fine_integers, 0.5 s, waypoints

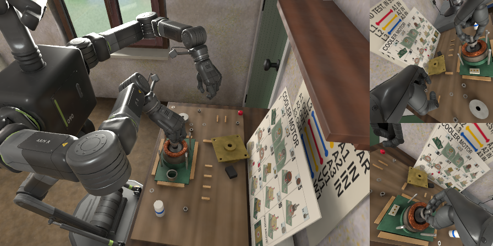R 408 2 137, 0 0 -100, 99 -17 0, 9, tips 16 34 124, 23 59 125, 6 58 125, -10 40 65, -21 39 59. L 498 206 165, 0 0 -100, -65 76 0, 11, tips 17 -28 106, 17 -65 108, 6 -43 74, -10 -40 66, -21 -39 59. Base. Camera 546 -530 744, -13 70 -70, 99 15 -3
40753,219,13719,23986,20254,-74,941,1551,3411,12362,2329,5875,12488,602,5830,12459,-1008,4003,6541,-2150,3919,5912,49814,20604,16451,10855,-29466,4,1125,1725,-2815,10628,1750,-6538,10766,642,-4343,7412,-982,-4037,6596,-2116,-3865,5930,0,0,0

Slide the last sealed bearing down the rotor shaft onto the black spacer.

40758,290,11805,23988,20258,-67,1304,1476,3206,12422,2329,6075,12588,602,6030,12559,-1008,4003,6641,-2051,3917,5955,49756,20605,16483,10856,-29467,-3,1166,1722,-2769,10633,1745,-6566,10762,639,-4343,7361,-988,-4041,6567,-2089,-3856,5923,-5,-2,-1
